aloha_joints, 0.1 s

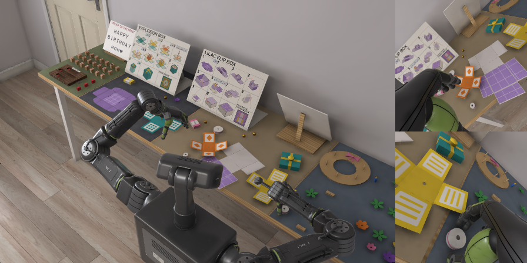R joints 93 30 -103 106 51 -72 86, 521 -74 19, 0 0 -100, 100 -1 0, 48, tips 15 15 124, 23 78 125, 6 78 125, -10 40 66, -22 39 60. L joints 59 85 -17 113 93 -94 17, 380 399 260, 1 0 -100, -99 17 -1, 96, tips 15 12 123, 21 -106 124, 4 -106 125, -13 -107 122, -28 -104 102. Torso joints 288. Base. Camera -543 -565 1340, 57 52 -63, 67 -74 -1
[1.033, 1.487, -0.300, 1.980, 1.628, -1.634, 0.305, 1.00, 0.015, 0.012, 0.123, 0.021, -0.106, 0.124, 0.004, -0.106, 0.125, -0.013, -0.107, 0.122, -0.028, -0.104, 0.102, 1.624, 0.524, -1.805, 1.848, 0.891, -1.256, 1.507, 0.50, 0.015, 0.015, 0.124, 0.023, 0.078, 0.125, 0.006, 0.078, 0.125, -0.010, 0.040, 0.066, -0.022, 0.039, 0.060, 0.288, 0.000, 0.000, 0.000]

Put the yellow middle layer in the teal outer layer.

[1.031, 1.490, -0.301, 1.981, 1.629, -1.631, 0.305, 1.00, 0.015, 0.012, 0.123, 0.021, -0.106, 0.124, 0.004, -0.106, 0.125, -0.013, -0.107, 0.122, -0.028, -0.104, 0.102, 1.622, 0.521, -1.822, 1.845, 0.879, -1.243, 1.521, 0.51, 0.015, 0.015, 0.124, 0.023, 0.078, 0.125, 0.006, 0.079, 0.125, -0.010, 0.041, 0.066, -0.021, 0.039, 0.060, 0.288, 0.000, 0.000, 0.000]
